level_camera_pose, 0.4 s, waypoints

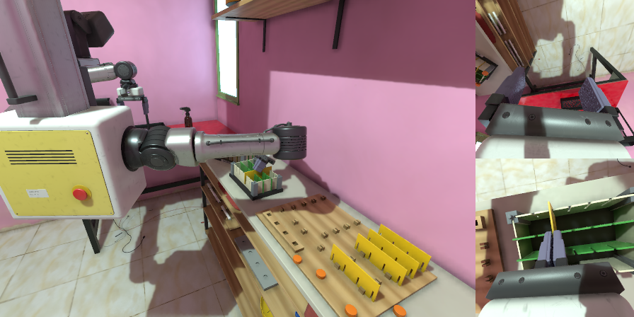R 87 459 900, -52 82 -25, -43 -1 90, 2. L -470 220 1011, 0 100 0, -100 0 0, 94. Base. Camera 557, 0 41 91, 100 1 0
R522615475448582475457499590002 L383555503500600500400500500094 B500500500

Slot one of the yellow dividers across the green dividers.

R522617475448582476457499590000
